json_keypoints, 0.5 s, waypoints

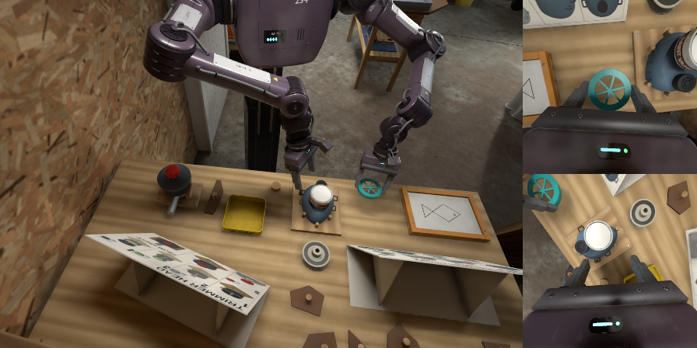R 446 7 197, 22 21 -95, 70 -72 0, 76. L 469 240 114, 28 -16 -95, -49 -87 0, 77. Base. Camera 950 -258 902, -60 15 -78, 21 98 3
{"right": {"points": [419.6, -17.9, 311.5, 412.2, 41.4, 197.0, 479.0, -27.5, 197.1]}, "left": {"points": [435.3, 259.0, 227.1, 445.7, 197.7, 113.6, 492.7, 282.3, 113.5]}, "base": [0.0, 0.0, 0.000]}

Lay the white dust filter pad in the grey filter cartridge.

{"right": {"points": [407.2, -108.7, 315.8, 415.5, -47.9, 202.0, 464.7, -130.3, 202.0]}, "left": {"points": [420.4, 175.6, 287.4, 424.6, 119.4, 173.7, 475.7, 184.7, 173.5]}, "base": [0.1, -0.4, 0.000]}
